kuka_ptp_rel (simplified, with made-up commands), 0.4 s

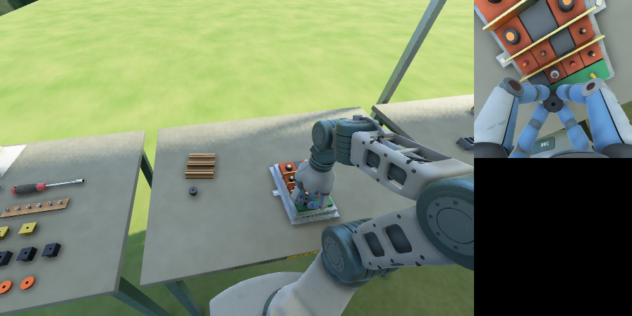R joints 59 -59 -23 141 0 62 165, 347 -141 81, 0 0 -100, -96 -27 0, 23, tips 0 -20 155, 20 0 156, 0 22 157, -21 0 156. Torso joints 527. Base. Camera 19 147 651, 69 -14 -71, -20 -98 0

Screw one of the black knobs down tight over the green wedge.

PTP_REL {A1 2.18, A2 -3.07, A3 0.76, A4 -0.59, A5 -0.03, A6 -0.58, A7 -23.26}
GRIP(23.9)
SET_thumb({thumb_x 0.0, thumb_y -10.1, thumb_z 3.8})
SET_index({index_x 18.1, index_y 0.0, index_z 8.2})
SET_middle({middle_x 0.0, middle_y 18.7, middle_z 8.4})
SET_ring({ring_x -18.2, ring_y 0.0, ring_z 8.2})
